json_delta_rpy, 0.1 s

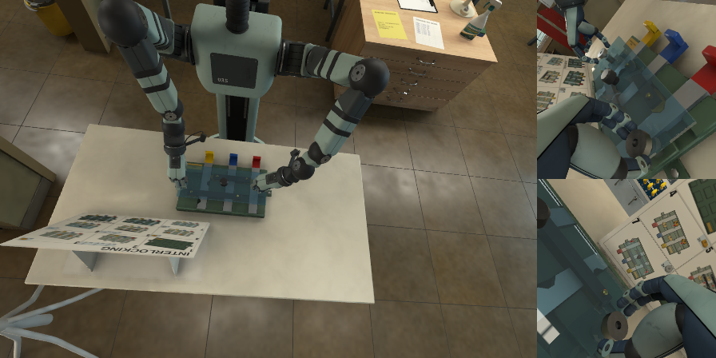R 428 -141 66, 0 0 -100, 100 6 0, 39, tips 13 13 104, 20 65 105, 6 65 105, -9 34 54. L 430 139 65, 0 -1 -100, -13 99 -1, 28, tips 12 -20 104, 19 -60 105, 6 -61 105, -8 -34 55. Base. Camera 786 62 923, -41 10 -91, -5 99 13

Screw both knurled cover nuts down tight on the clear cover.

{"right": {"grip": 0.47}, "left": {"rotation": {"roll": 0.0, "pitch": -0.2, "yaw": 12.0}, "grip": 0.42, "middle": {"middle_x": 1.0, "middle_y": -0.1, "middle_z": 0.5}}}
